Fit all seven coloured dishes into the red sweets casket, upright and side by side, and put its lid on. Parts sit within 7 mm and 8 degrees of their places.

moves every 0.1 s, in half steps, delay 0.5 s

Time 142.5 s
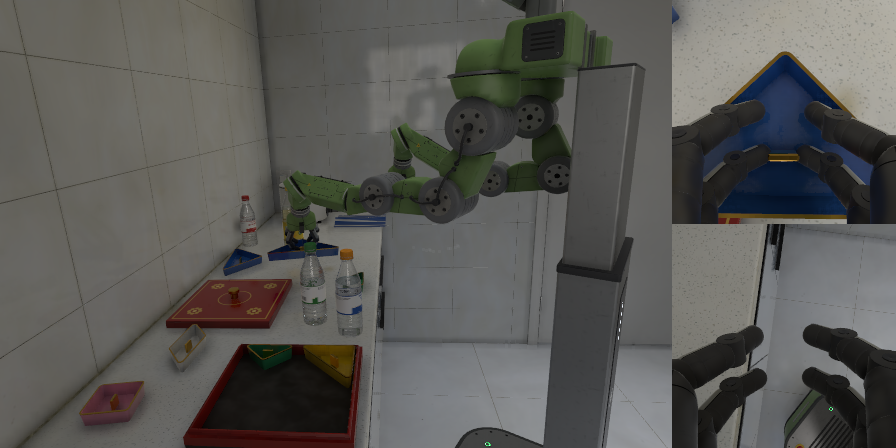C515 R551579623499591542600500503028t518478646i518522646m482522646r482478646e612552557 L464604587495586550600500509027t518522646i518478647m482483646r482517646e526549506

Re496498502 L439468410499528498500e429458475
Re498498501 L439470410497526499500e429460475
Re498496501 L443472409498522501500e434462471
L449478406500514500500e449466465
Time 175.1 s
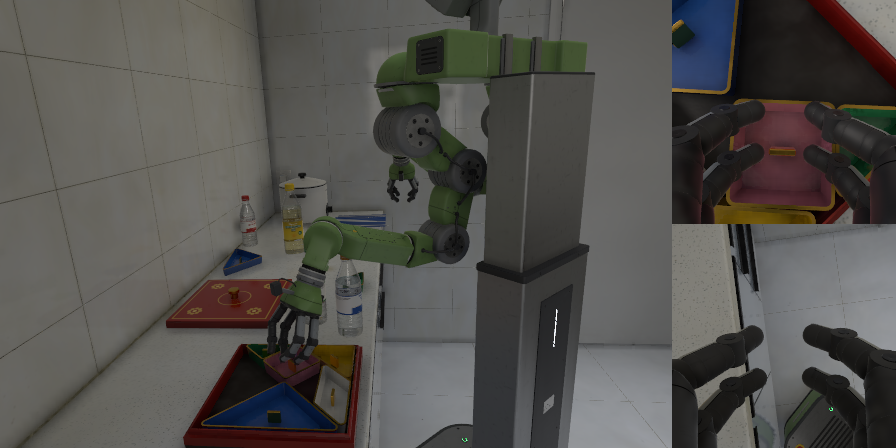C515 R558579641510591541597500476028t518478646i518522646m482522646r482478646e599553563 L465615444463586466436502577028t518522646i518478647m482477647r482523647e559577494

L431422474500522500500e416478444
L426422489501524502500e419472445
Re500500500 L420428496501528502500e421462450
L413436499501530502500
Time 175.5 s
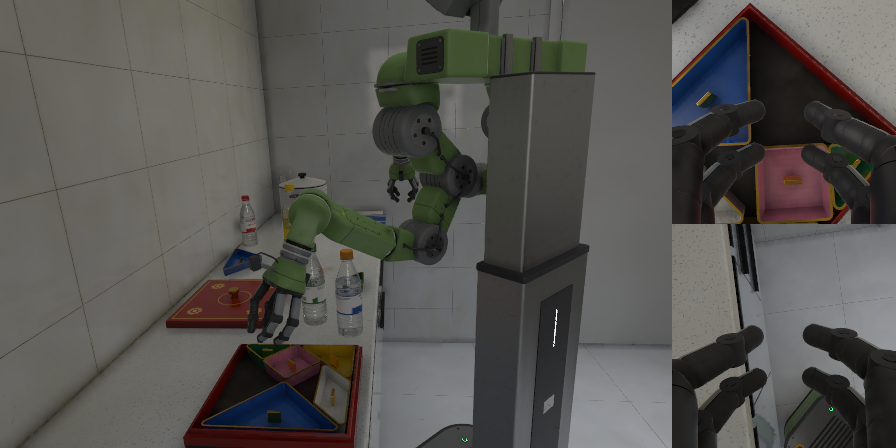C515 R558579641510591541597500476028t518478646i518522646m482522646r482478646e599553563 L456598434459587471445502583028t518522646i518478647m482478647r482522646e545576490

L408446497501530502500
L403454495501528502500
L401464502501524502500
L400474515501518502500
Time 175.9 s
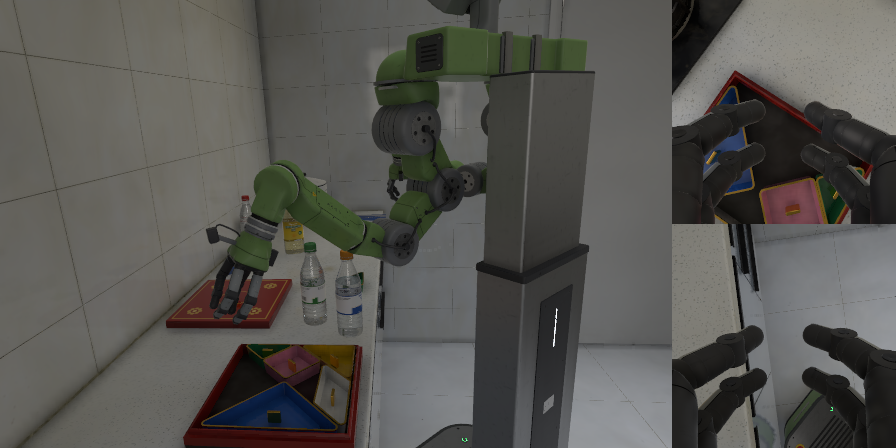C515 R558578641510591541597500476028t518478646i518522646m482522646r482478646e599553563 L440582430455587479460501592028t518522646i518478647m482478647r482522646e526571478

L413484540
L435494572499496503500
L458500597499486503500e480510545
L476504609499482503500
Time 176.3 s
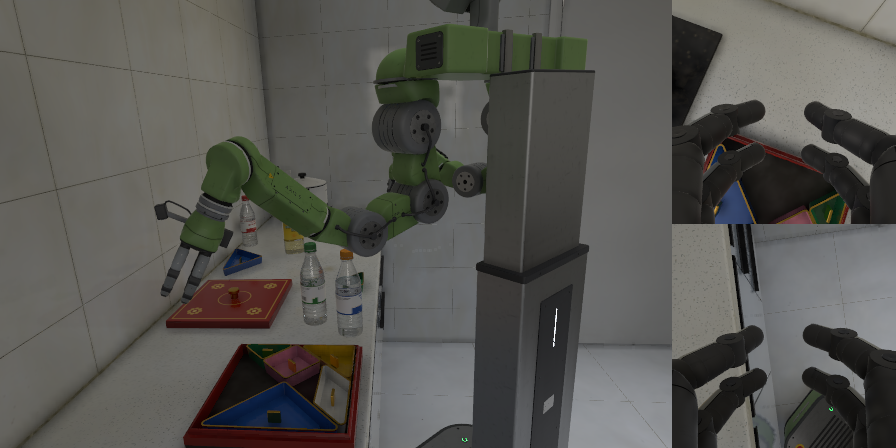C515 R558579641510591541597500477028t518478646i518522646m482522646r482478646e599553563 L419571430452587490481501598028t518522646i518478647m482478647r482522646e508561468

L487506611501480502500
L493506609501480502500
L497504598501482502500
L501504582500484500500
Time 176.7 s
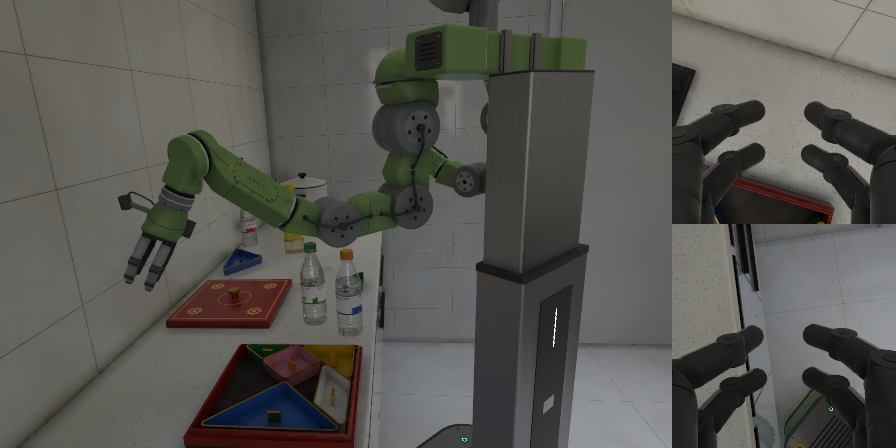C515 R558578641510591541597500477028t518478646i518522646m482522646r482478646e599553563 L402569441452587491484501599028t518522646i518478647m482478647r482522646e495554468

L502502562500488500500
L501502540502492499500
L503500523
L504498509
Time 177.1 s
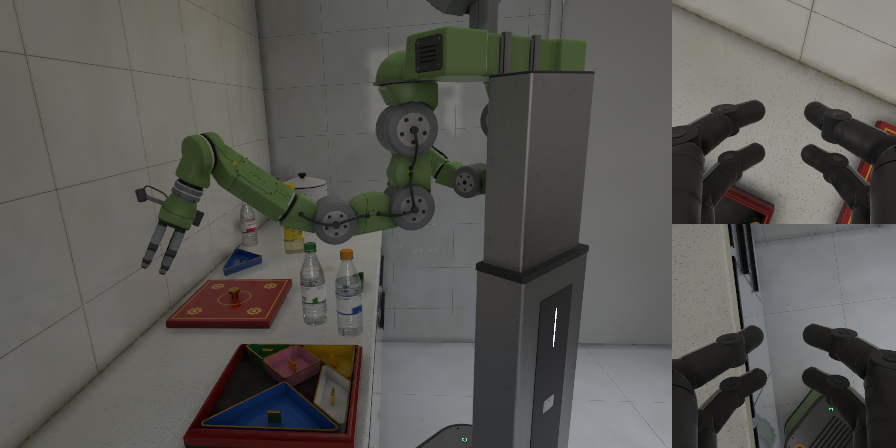C515 R558579641510591541597500476028t518478646i518522646m482522646r482478646e599553563 L399570465452586484470501595028t518522646i518478647m482478647r482522646e494556480

L503498501501500502500
hold
L504498498500500500500
B502498499
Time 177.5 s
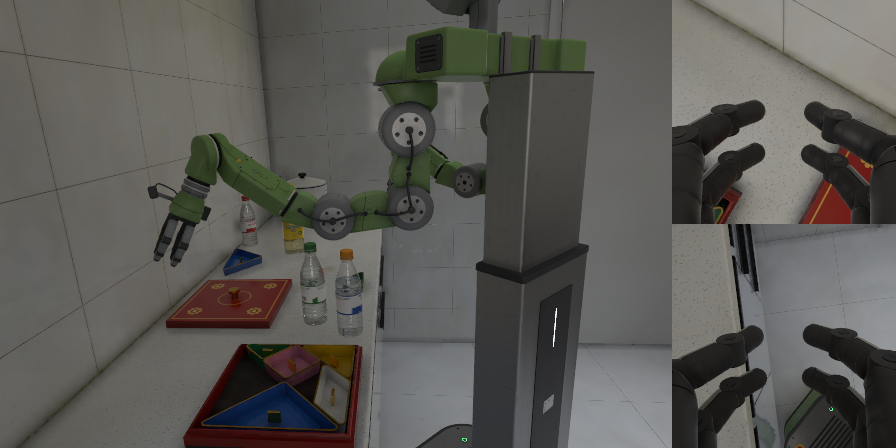C515 R558579641510591541597500476028t518478646i518522646m482522646r482478646e599553563 L399571477454587480462501592028t518522646i518478647m482478647r482522646e494556486

L503498501 B509494495
B518487489
B527479483
B535472478
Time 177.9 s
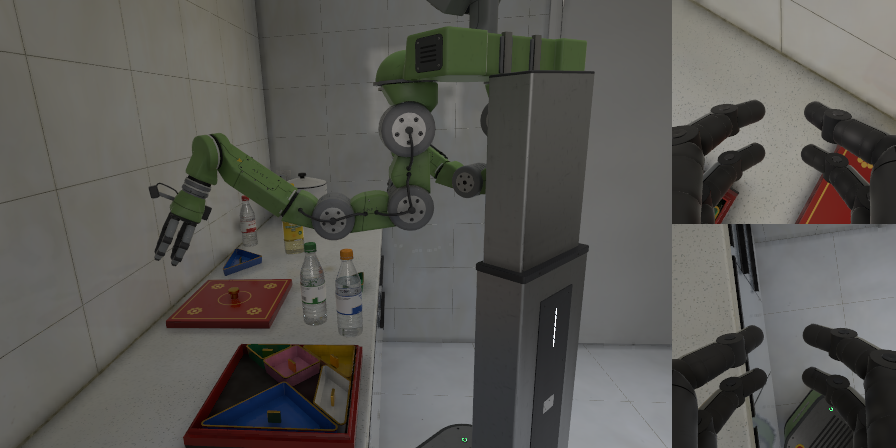C515 R558578641510591541597500476028t518478646i518522646m482522646r482478646e599553563 L399571477454586481462500592028t518522646i518478647m482478647r482522646e494556487

B542467474
B547463471
B550460469
B551459468
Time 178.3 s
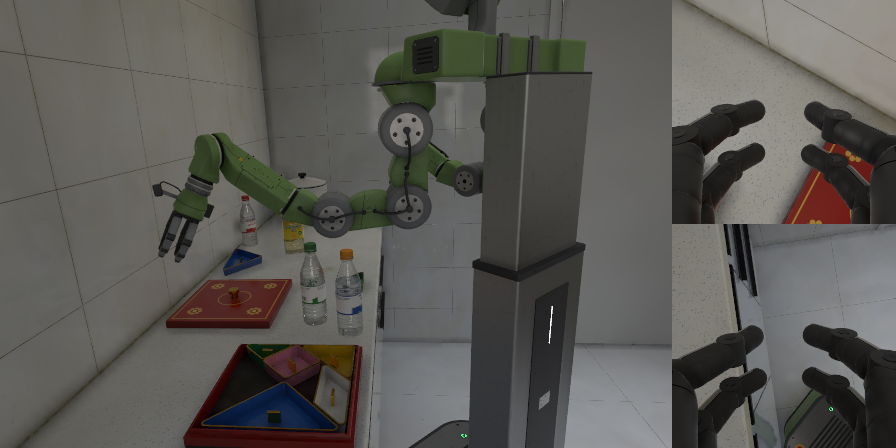C515 R561578647511590542597500474028t518478646i518522646m482522646r482478646e600554567 L399571486454587482464500593028t518522646i518478647m482478647r482522646e494556493

B550460468
B548461469
B545464471
B540468475
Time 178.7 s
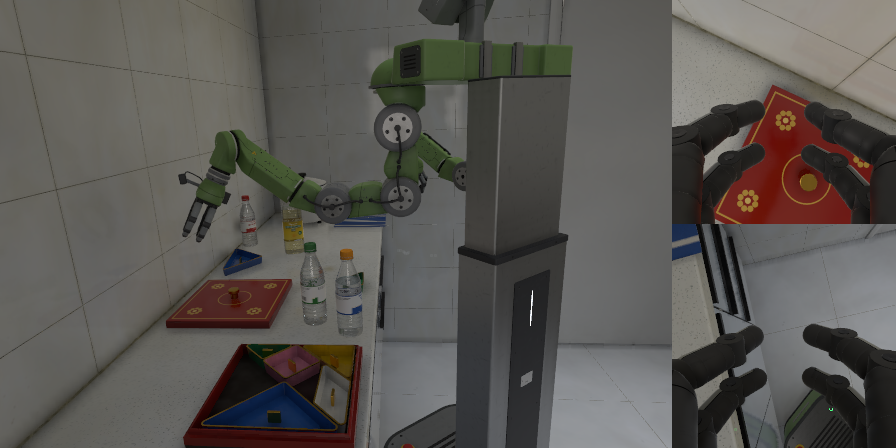C515 R574579674514591540594500467028t518478646i518522646m482522646r482478646e606554588 L400571527452587485471500596028t518522646i518478647m482478647r482522646e495556522

B533474479
B525480484
B517488489
B508495495
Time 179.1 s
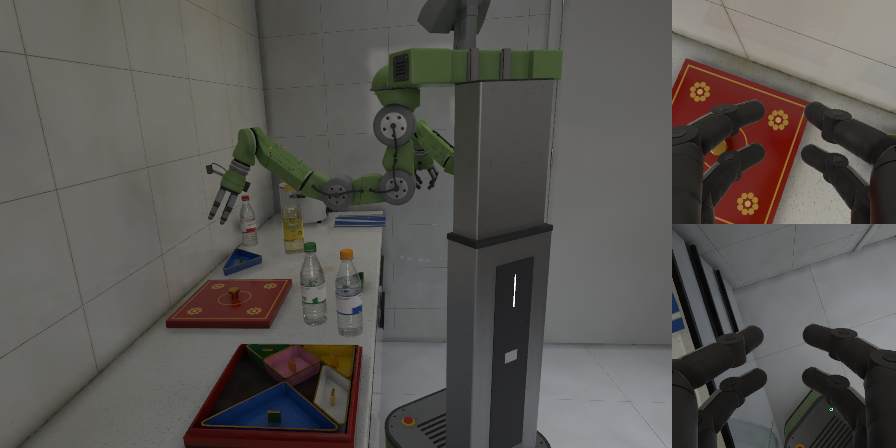C515 R593579702518591538591500458028t518478646i518522646m482522646r482478646e616553614 L405571572451587490481501598028t518522646i518478647m482478647r482522646e499556558

hold
hold
hold
hold
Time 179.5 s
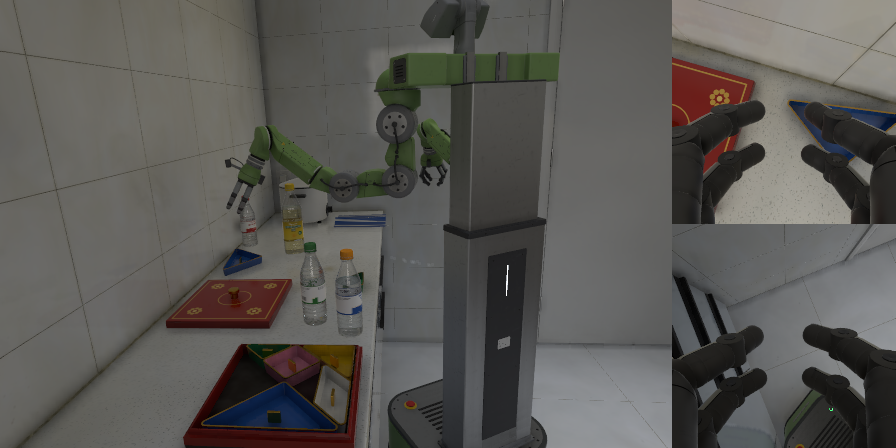C515 R606579719520591537588500453028t518478646i518522646m482522646r482478646e624553630 L411571600450586492486501599028t518522646i518478647m482478647r482522646e504556583

hold
hold
hold
L502498495
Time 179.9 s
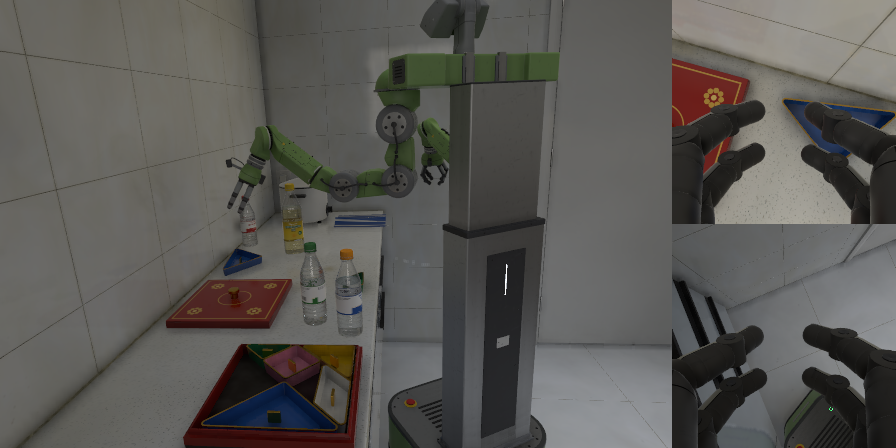C515 R606578718520590538588500452028t518478646i518522646m482522646r482478646e625553632 L410571601450587493487500599028t518522646i518478647m482478647r482522646e505556586

hold
L502500499
L497512514500502500500
L489530531500504500500
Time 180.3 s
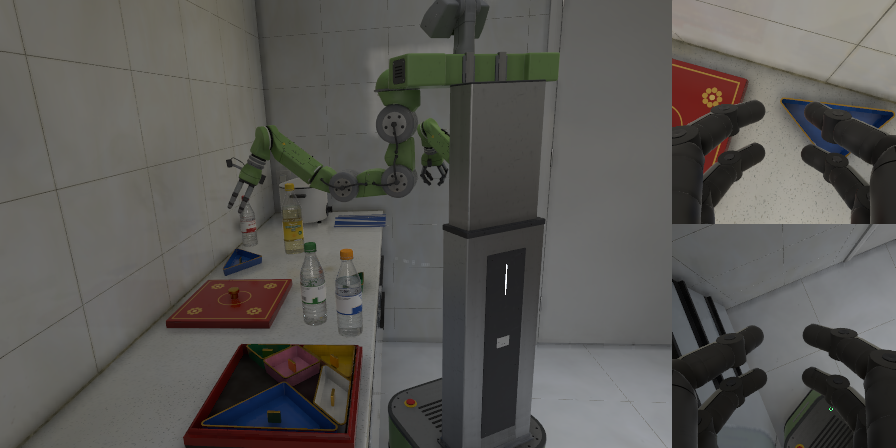C515 R606579719520591537588500452028t518478646i518522646m482522646r482478646e625553633 L410571602450587493487501599028t518522646i518478647m482478647r482522646e505556586

L483548542500504500500
L477560548501506502500
L476566551501506502500
L477570550501506502500
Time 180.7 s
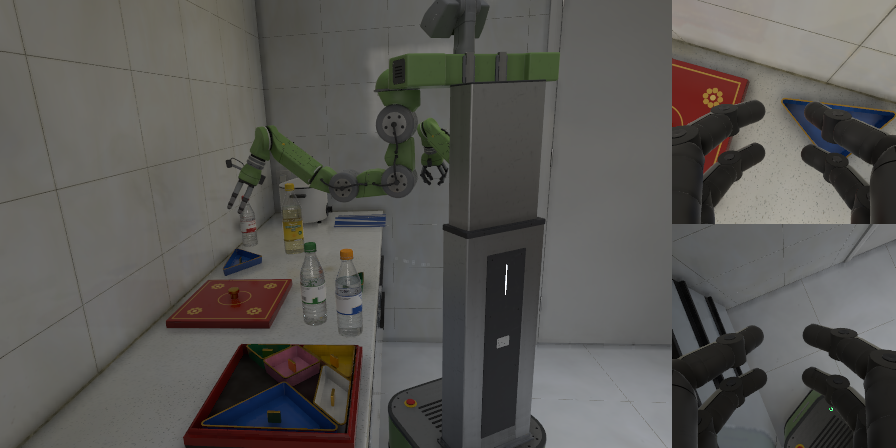C515 R606578719520591537588500452028t518478646i518522646m482522646r482478646e625553632 L410571602450587493487500599028t518522646i518478647m482478647r482522646e505556586

L479570550501506502500
L480570547501506502500
L484562541501506502500
L489550531501504502500
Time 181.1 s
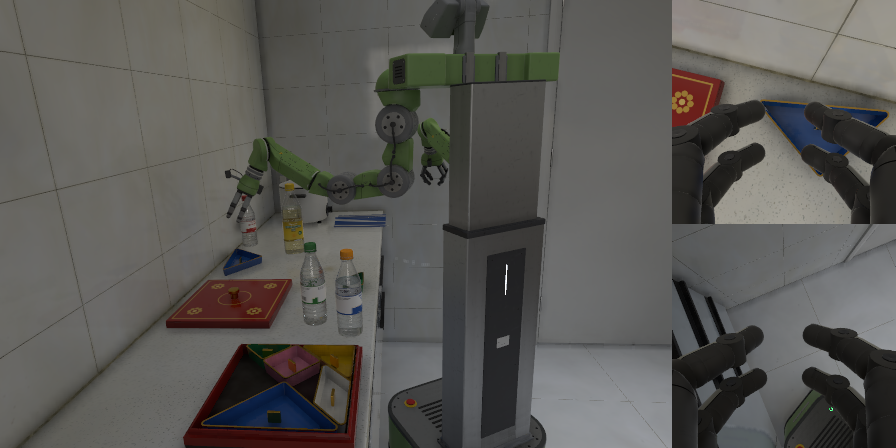C515 R606579719520591537588500452028t518478646i518522646m482522646r482478646e625553633 L405583612451587495491500600028t518522646i518478647m482478647r482522646e503558589

L493534520501504502500
L496522512
L500510506
hold
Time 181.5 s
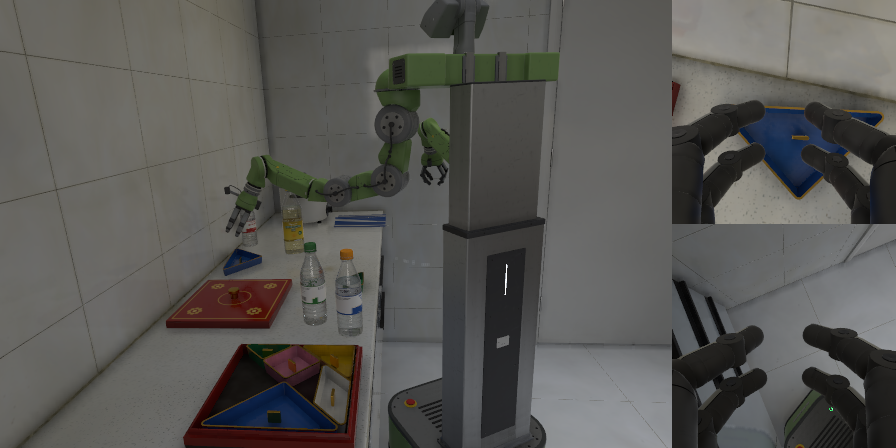C515 R606578719520591537588500452028t518478646i518522646m482522646r482478646e625553632 L401599622451587497495501600028t518522646i518478647m482478647r482522646e500561593

L502498499
hold
L501500497
L502520499
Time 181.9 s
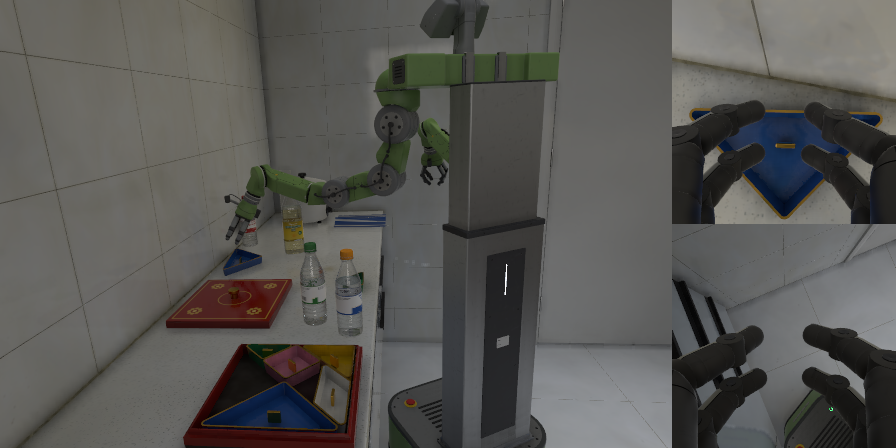C515 R606579719520591537588500452028t518478646i518522646m482522646r482478646e625553632 L399606627450587498497500600028t518522646i518478647m482478647r482522646e499563595

L501542502
L501554502
L502556499
L502548499
L502538499
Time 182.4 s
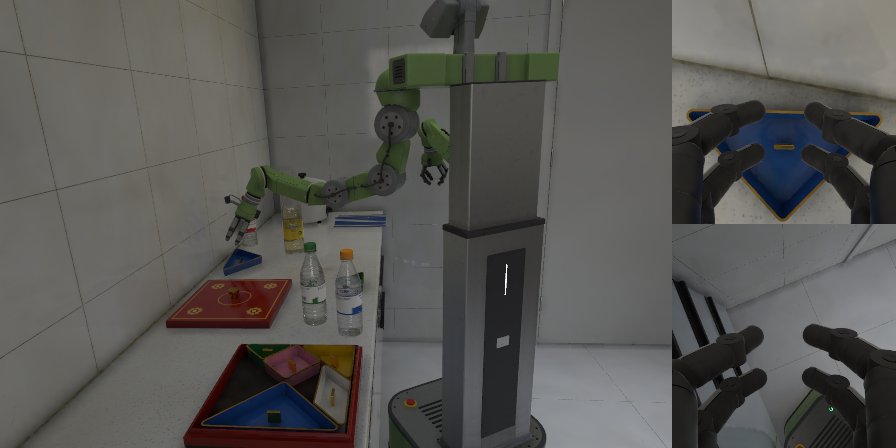C515 R606579719520591537588500452028t518478646i518522646m482522646r482478646e625553632 L398607627450587498497500600028t518522646i518478647m482478647r482522646e499563595

L504526498
L504518498
L504508498
hold
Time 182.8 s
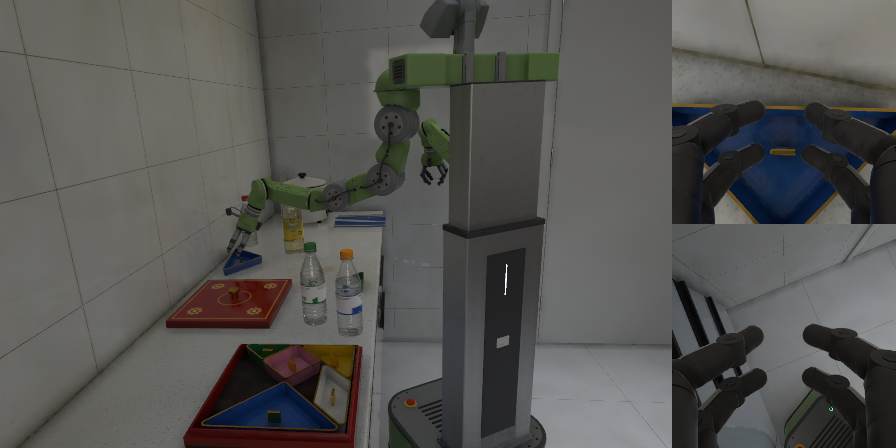C515 R606579719520591537588500452028t518478646i518522646m482522646r482478646e625553632 L398619627450587498497500600028t518522646i518478647m482478647r482522646e499566595

hold
hold
hold
hold
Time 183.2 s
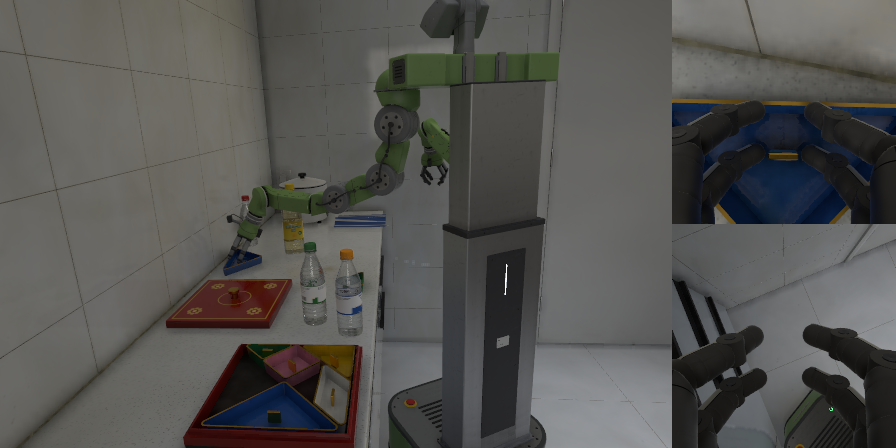C515 R606579719520591537588500452028t518478646i518522646m482522646r482478646e625553632 L398624627450587498497500600028t518522646i518478647m482478647r482522646e499567595

L502496499
L504494500
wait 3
Lm500512499r500489499
Lm500517494r500483494
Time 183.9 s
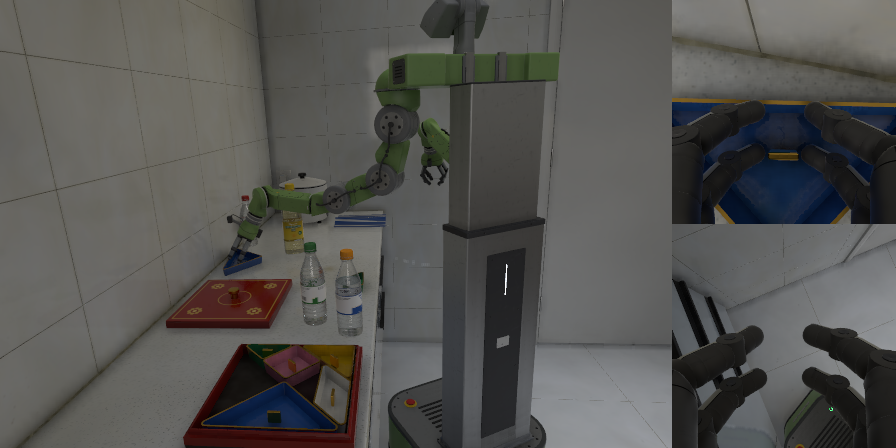C515 R606579719520591537588500452028t518478646i518522646m482522646r482478646e625553632 L398624627450587498497500600028t518522646i518478647m482478647r482522646e499567595

Lm500517493r500483493
L502498499m500517493r500483493
Lm500517493r500483493
hold
hold
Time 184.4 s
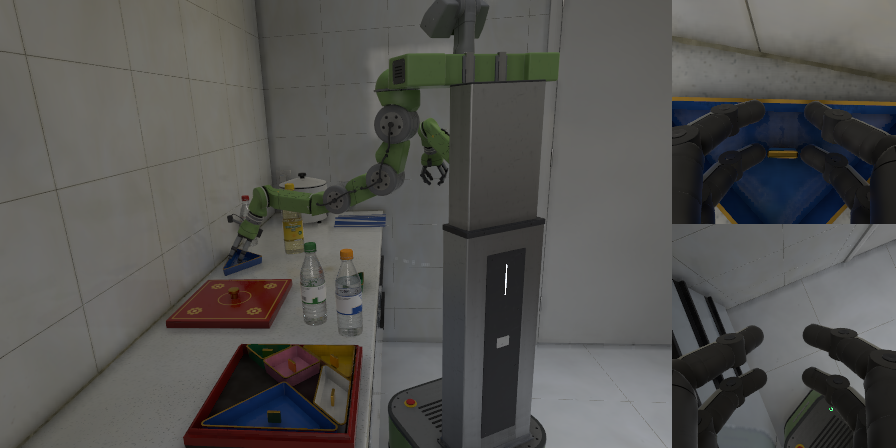C515 R606579719520591537588500452028t518478646i518522646m482522646r482478646e625553632 L399624627450587498497500600028t518522646i518478647m482480647r482520646e500567595

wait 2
L502470499
L504444498501502502500
L504424498501510502500
L507418497500520500500
L516418496500528500500
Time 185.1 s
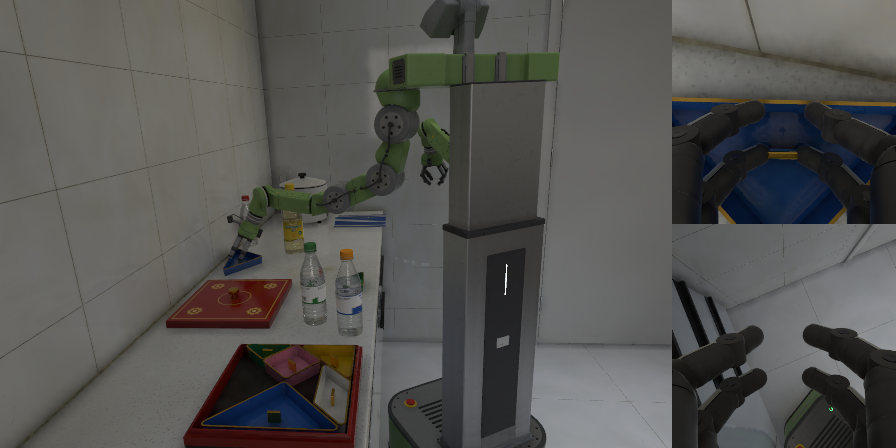C515 R606579719520591537588500452028t518478646i518522646m482522646r482478646e625553632 L399624627450587498497500600028t518522646i518478647m482482646r482517646e500567595

L526430494499532498500
L531440492499534498500
L535444490500536500500e516502481
L537448491500536500500e516502481
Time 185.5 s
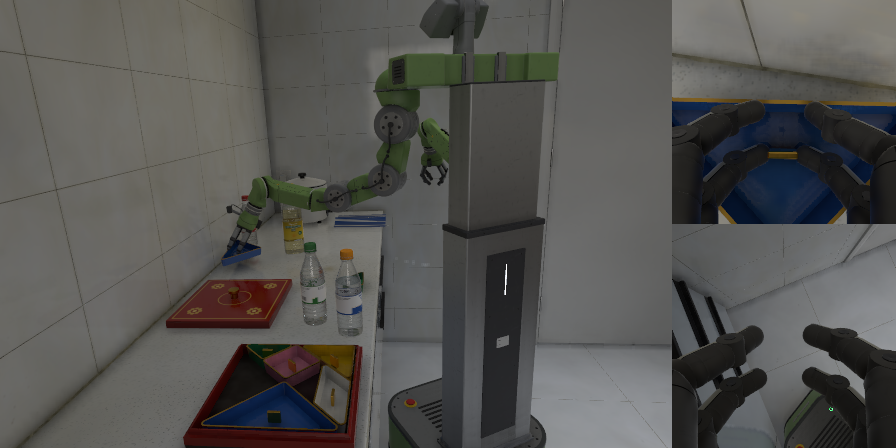C515 R606579719520591537588500452028t518478646i518522646m482522646r482478646e625553632 L399613627449586501502500600028t518522646i518478647m482482646r482517646e501566594

L537452489500536500500e512500482
L533460491499530498500
L529470492499524498500
L520478496502518499500
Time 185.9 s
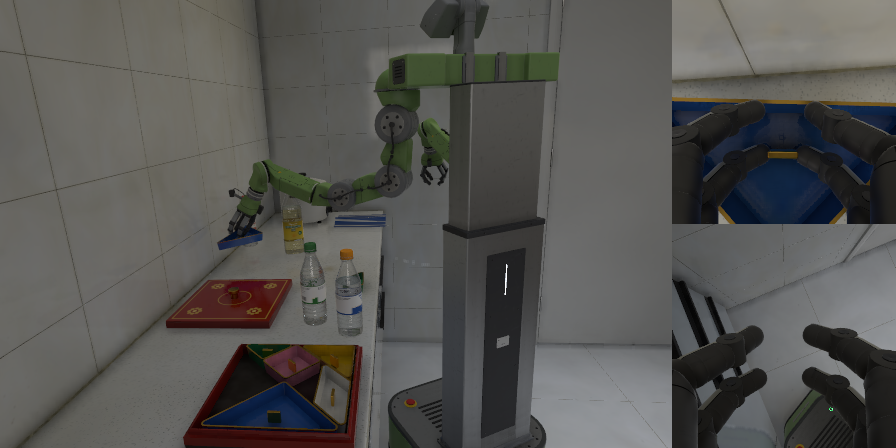C515 R606579719520591537588500452028t518478646i518522646m482522646r482478646e625553632 L404599626451586513526500597028t518522646i518478647m482482646r482517646e503564591

L514486497502512499500
L509490496
hold
L504496498499500498500
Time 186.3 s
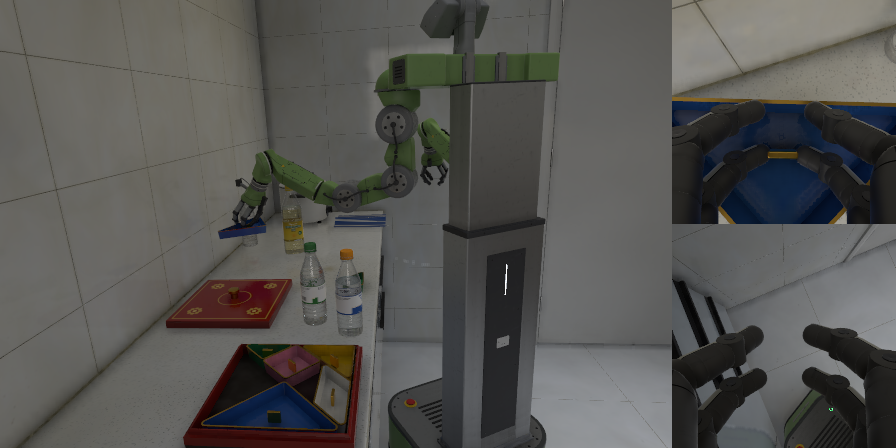C515 R606579719520591537588500452028t518478646i518522646m482522646r482478646e625554633 L411590625455586524547501588028t518522646i518478647m482482646r482517646e507565587

hold
hold
hold
B500500505
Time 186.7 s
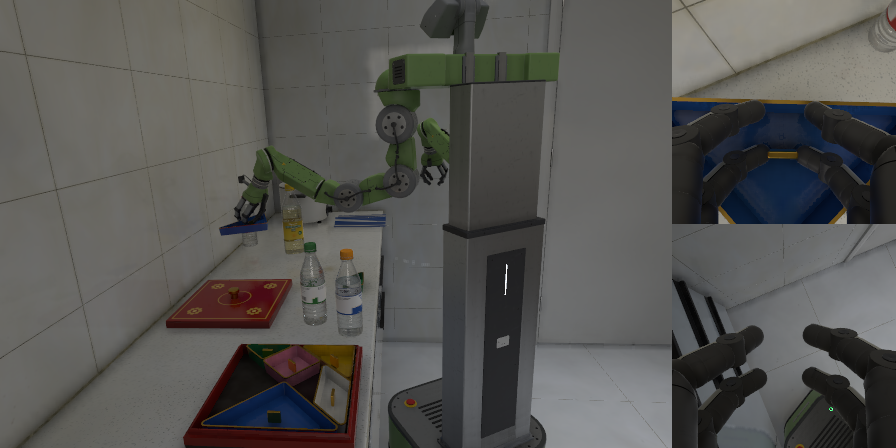C515 R606579719520591537588500452028t518478646i518522646m482522646r482478646e625554633 L413588624457586527554500584028t518522646i518478647m482482646r482517646e508564585

B500500513
B500500522
B500500531
B500500541
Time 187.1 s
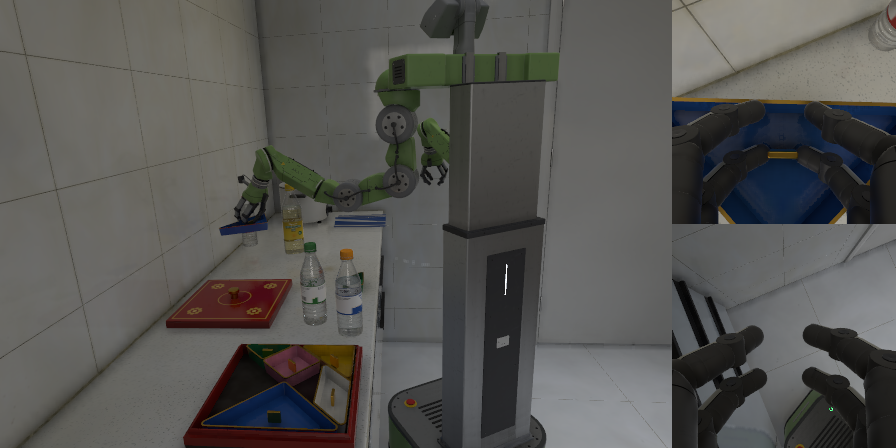C515 R606579719520591537588500452028t518478646i518522646m482522646r482478646e625554633 L413588624458587527554500584028t518522646i518478647m482482646r482517646e508564585

B500500549
B500501556
B499501562
B499500568
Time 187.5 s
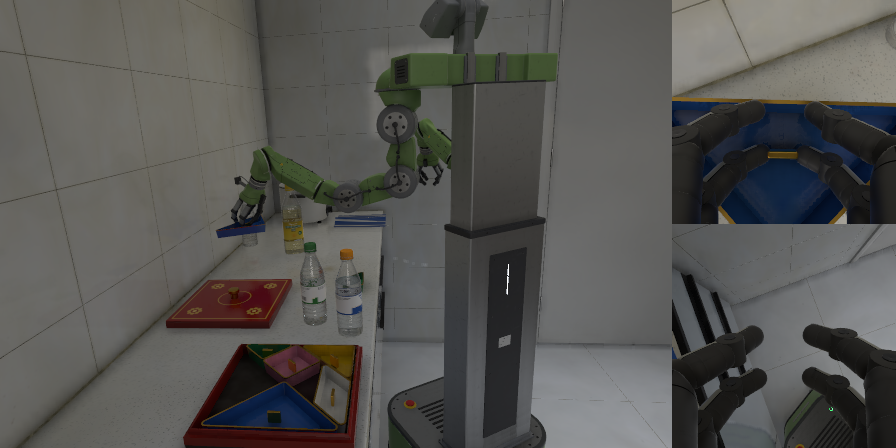C515 R599579719518591538590500456028t518478646i518522646m482522646r482478646e623554633 L411588616457587525550500587028t518522646i518478647m482482646r482517646e507564582

B499500573
B500500577
B500501580
B500501582
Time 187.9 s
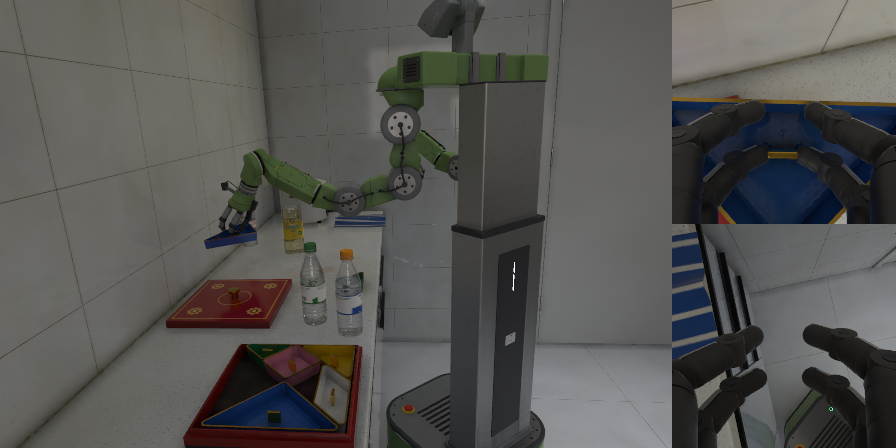C515 R576579718512591541596500471028t518478646i518522646m482522646r482478646e614554636 L407588586453587518536500593028t518522646i518478647m482482646r482517646e507564569

B499500581
B499500581
B500501580
B500501577
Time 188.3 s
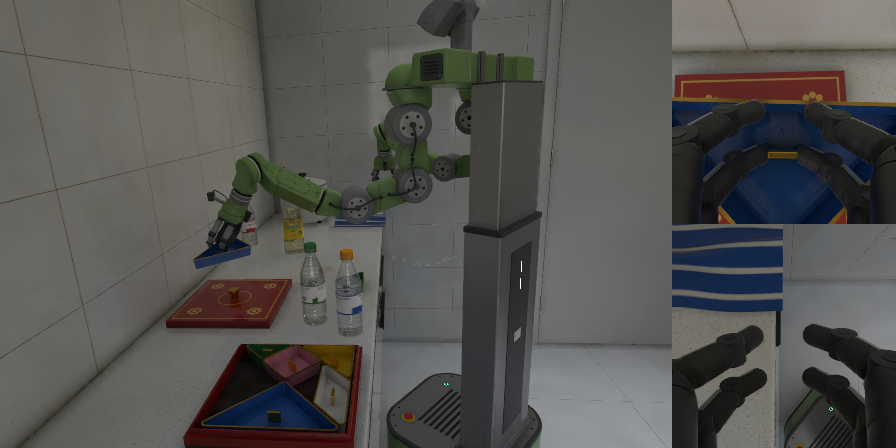C515 R545578709503591542600500493028t518478646i518522646m482522646r482478646e600553638 L409588543450587507514500599028t518522646i518478647m482482646r482517646e510564549

B499500573
B499500568
L503496501498500501500 B500500562
B500500555
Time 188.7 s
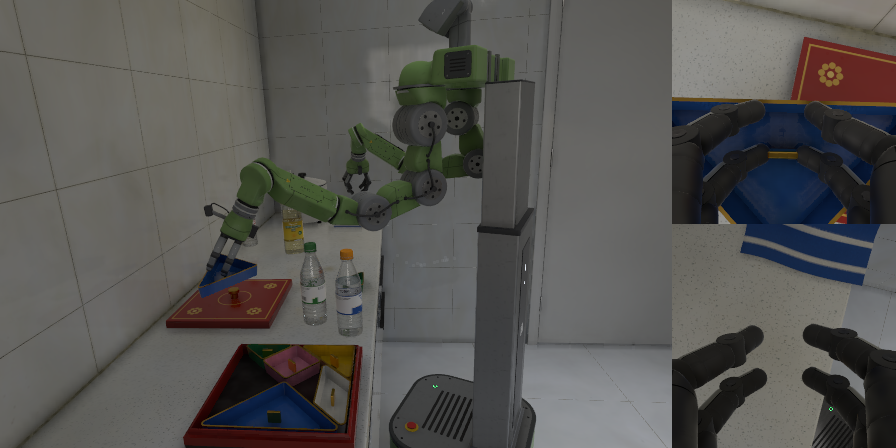C515 R513579691493591542598500517028t518478646i518522646m482522646r482478646e584553636 L422588497450587495490500599028t518522646i518478647m482482646r482517646e518564528

B500500548
B500501540
B500501531
B500500522
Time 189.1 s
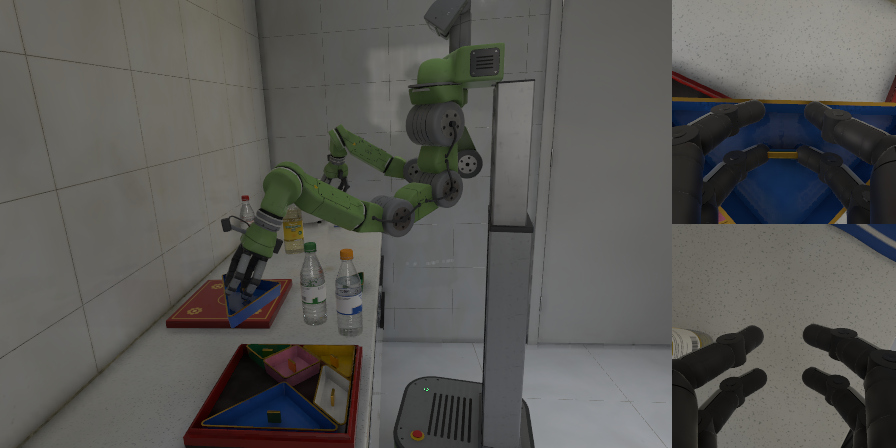C515 R490579670484591539593500538028t518478646i518522646m482522646r482478646e570554632 L442588461452587485469500595028t518522646i518478647m482482646r482517646e530564511

B500500513
hold
hold
hold
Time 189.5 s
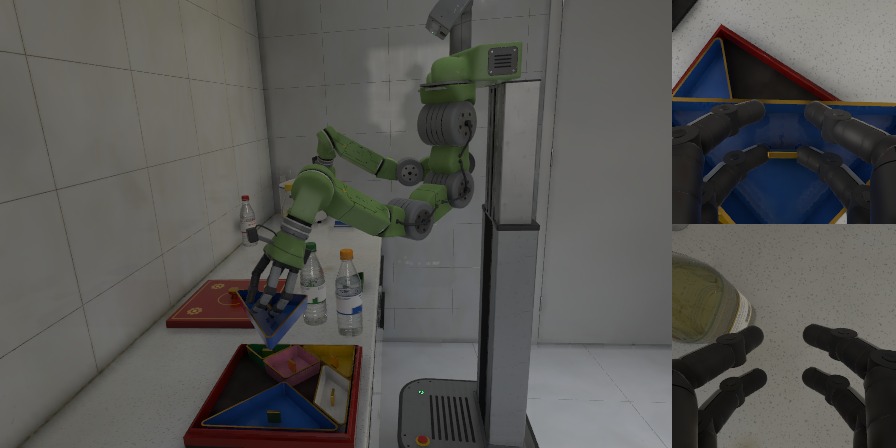C515 R477579655479591537586500550028t518478646i518522646m482522646r482478646e562554627 L458588441455586478456500590028t518522646i518478647m482482646r482517646e540564502

hold
hold
L495504498500508500500
L488512496500520500500
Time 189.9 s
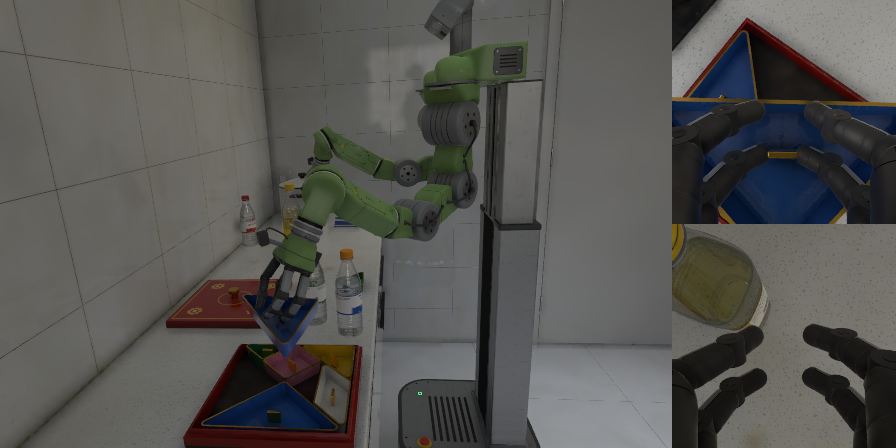C515 R475579650477591536585500553028t518478646i518522646m482522646r482478646e559554625 L463588436456586476453500588028t518522646i518478647m482482646r482517646e543564499

L482518492500528500500
L478524489500532500500
L476528488500536500500
L475530491500536500500
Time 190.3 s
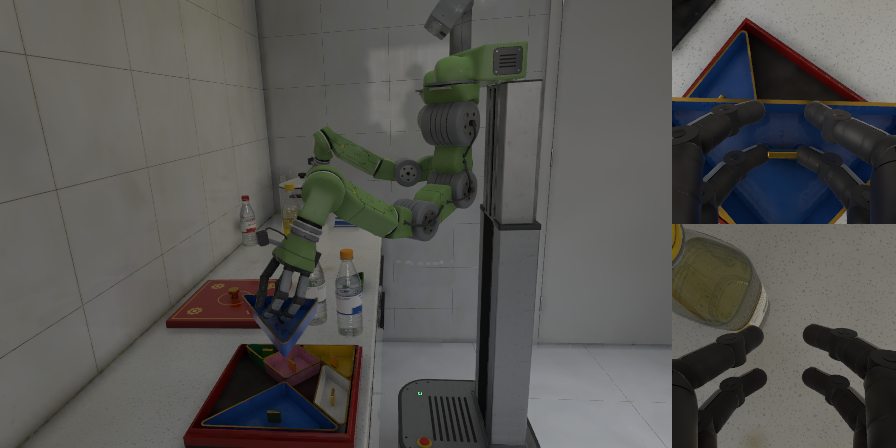C515 R475579651477591536585500553028t518478646i518522646m482522646r482478646e559554625 L462589436456586476454500589028t518522646i518478647m482482646r482517646e543564499

L475532491499536503500
L477534490499536503500
L481530491500530500500
L484522493500522500500
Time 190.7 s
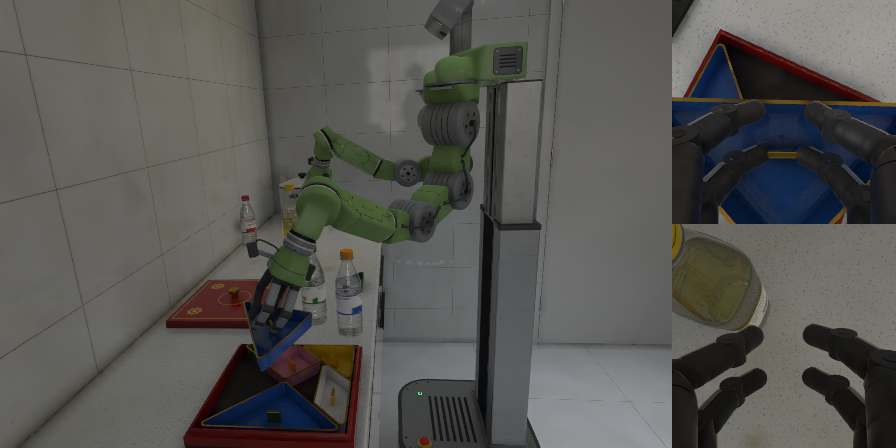C515 R475579651477591536585500553028t518478646i518522646m482522646r482478646e559554625 L457594434452587487474500596028t518522646i518478647m482482646r482517646e540564495

L490514497498516501500
L496508500498510501500
L500502500
L503498501500502500500
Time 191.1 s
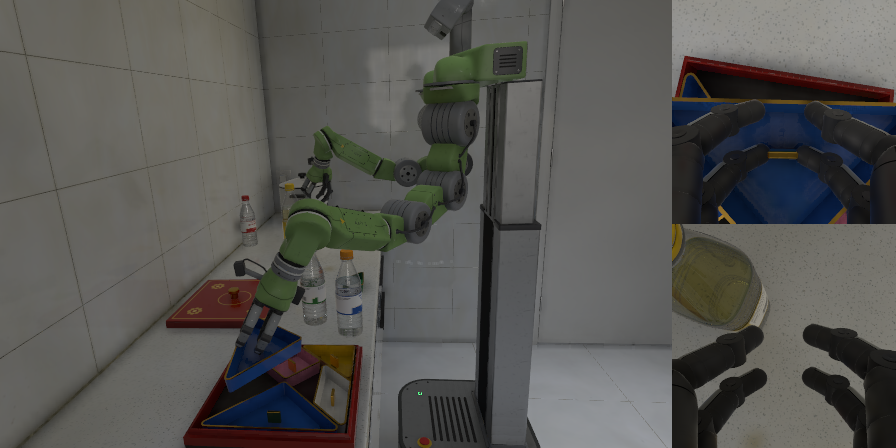C515 R475579651477591536585500553028t518478646i518522646m482522646r482478646e559554625 L451602432450587500500500600028t518522646i518478647m482482646r482517646e536562488

hold
hold
L487506505
L473514507499498503500
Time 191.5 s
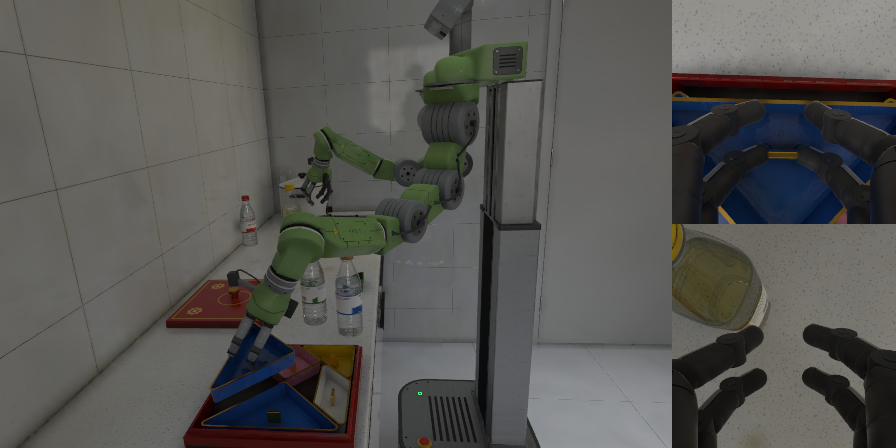C515 R475579650477591536585500553028t518478646i518522646m482522646r482478646e559554625 L449606432450587505511500599028t518522646i518478647m482482646r482517646e533560485

L473516507
L478516505499500503500
L486516503
L493518505
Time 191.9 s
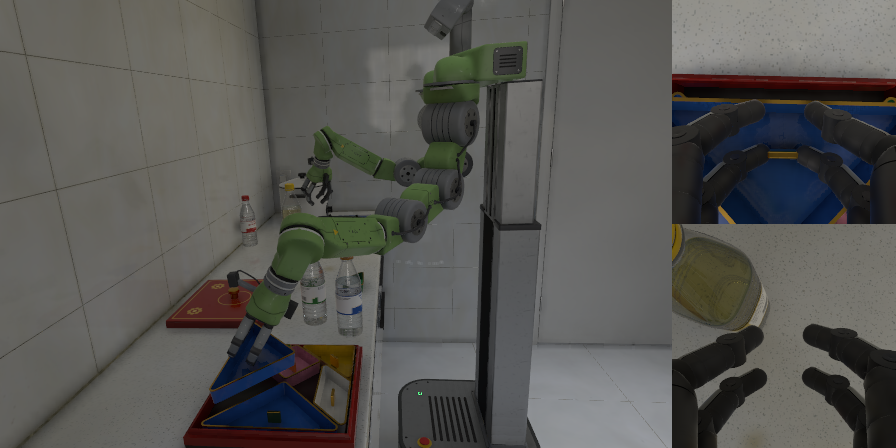C515 R475579651477591536585500553028t518478646i518522646m482522646r482478646e559554625 L449606431450587506512500599028t518522646i518478647m482482646r482517646e533560484

L499524503
L501530502
L503530501
L503526503
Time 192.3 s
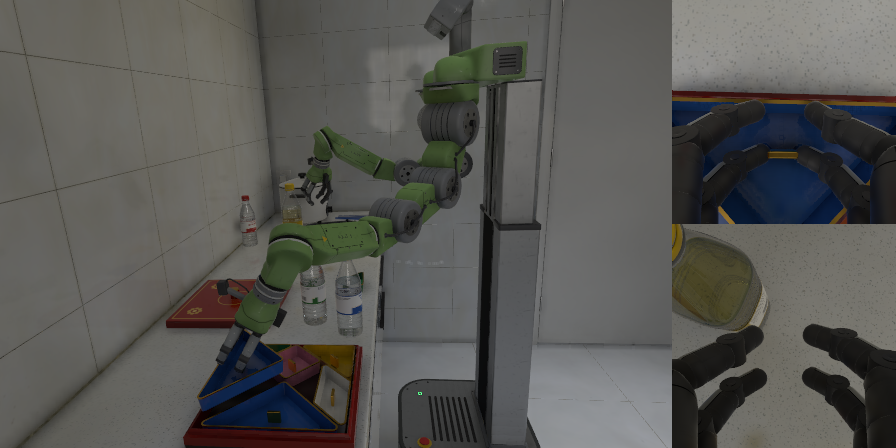C515 R475579651477591536585500553028t518478646i518522646m482522646r482478646e559554625 L442611432449586505511500599028t518522646i518478647m482482646r482517646e529559484

L503516503
L503508501
L503502501
hold
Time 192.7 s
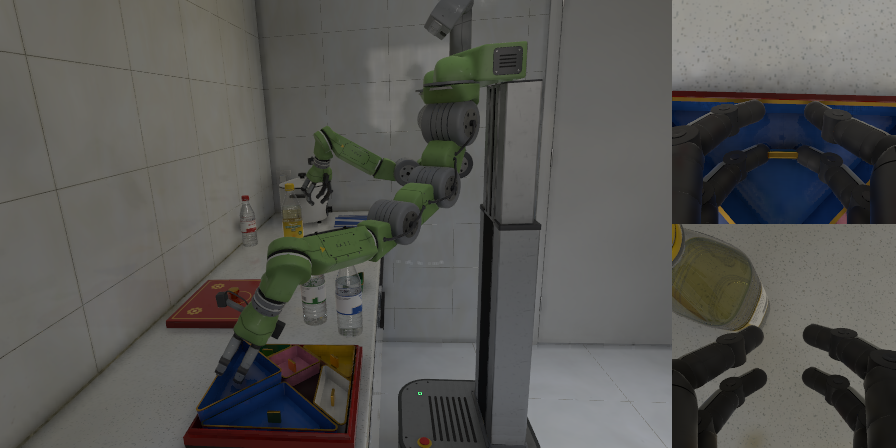C515 R475578651477591536585500553028t518478646i518522646m482522646r482478646e559554625 L441617433449586505511500599028t518522646i518478647m482482646r482517646e529560484

hold
Lm500492500r500506500
Lm500490500r500508500
Lm500490499r500510500
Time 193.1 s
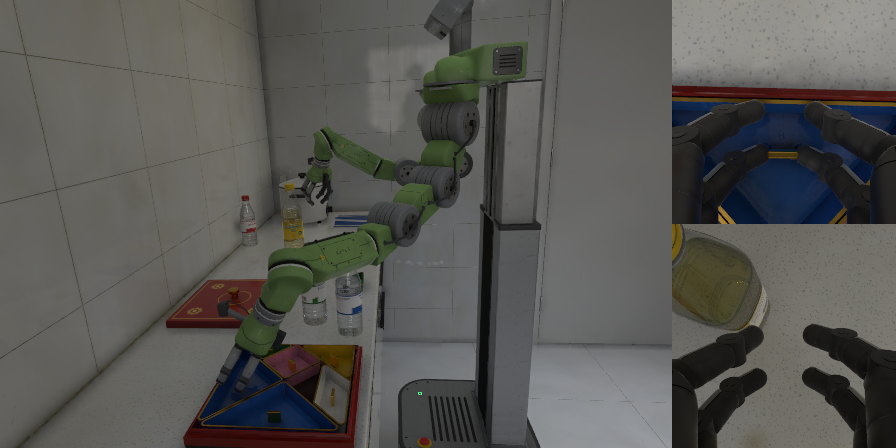C515 R475579651477591536585500553028t518478646i518522646m482522646r482478646e559554625 L441621433449586505511501599028t518522646i518478647m482482646r482517646e529562484

L503500503501500502500m500495500r500504500
Lm500501501r500499501
Lm500504501r500496501
hold
hold
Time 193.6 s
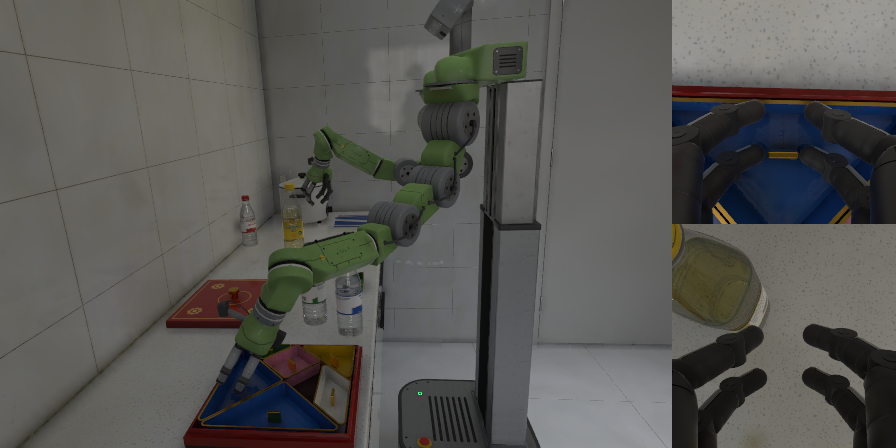C515 R475579651477591536585500553028t518478646i518522646m482522646r482478646e559554625 L441621433449586505511501599028t518522646i518478647m482476646r482522646e529562484

hold
L503468501m500501500
L500438506
L500422530500504500500
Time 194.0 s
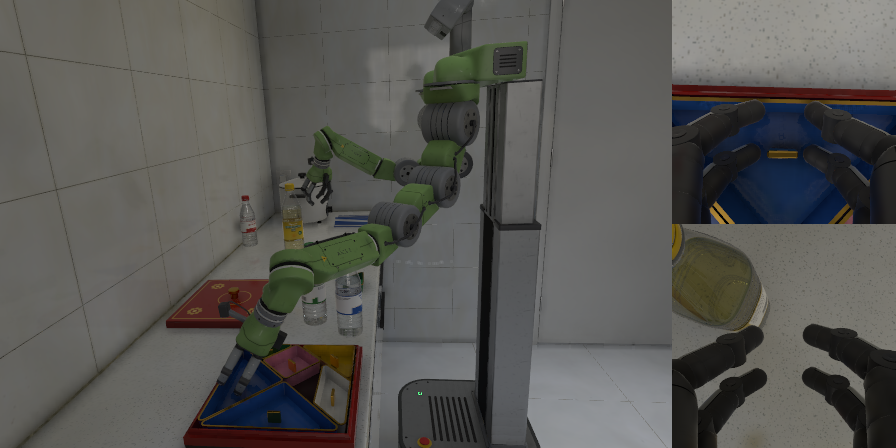C515 R475579651477591536585500553028t518478646i518522646m482522646r482478646e559554625 L442621433448585505511500599028t518522646i518478647m482475646r482523646e529562484

L498418559500508500500
L497426581500508500500
L493438594501508497500
L492446601501510497500e503504544
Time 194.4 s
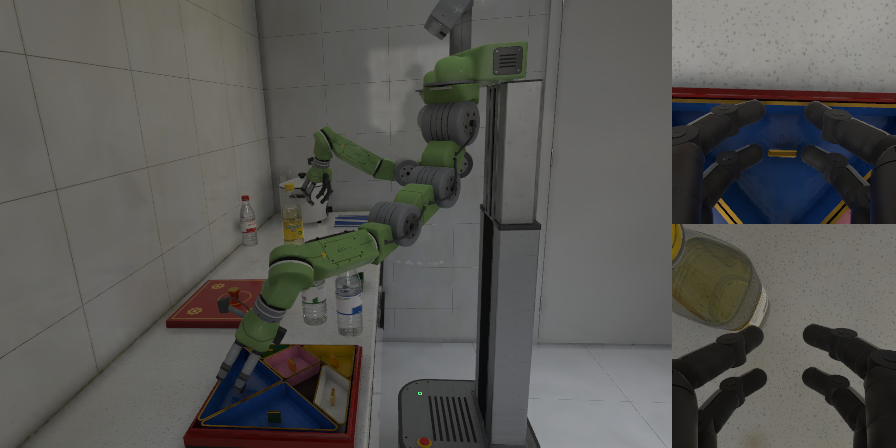C515 R475579650477591536585500553028t518478646i518522646m482522646r482478646e559554625 L441617433448585505511501599028t518522646i518478647m482477646r482522647e529561484

L492446603502512499500e501506540
L491452603502512499500
L489456604502514499500
L488464609502514499500
